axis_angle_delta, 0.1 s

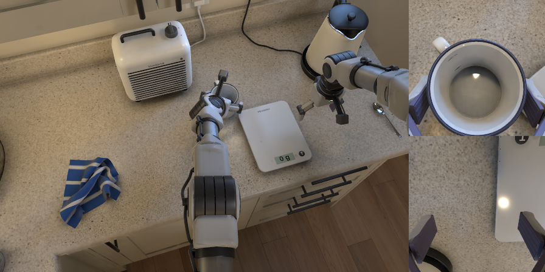R 680 -249 88, 0 0 -100, 0 100 0, 96. L 827 -14 46, 54 -44 -72, -63 -77 0, 96. Camera 262 216 992, 43 -12 -89, -28 -96 0

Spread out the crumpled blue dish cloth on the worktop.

right position: 0.0 0.0 0.0; rotation: -0.38 -0.93 -0.01 0.1
left position: -1.4 1.2 2.0; rotation: 0.22 0.16 0.96 0.4
